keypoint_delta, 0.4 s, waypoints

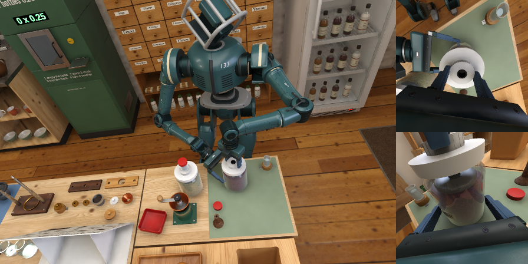R -35 1062 707, 69 37 -63, -67 0 -74, 103. L -9 946 684, 1 100 0, 75 -1 -66, 55. Base. Camera 1116, -13 72 68, 98 17 0

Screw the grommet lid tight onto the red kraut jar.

R501500499490500492508500511 L499501500487500473515500524 B500500500
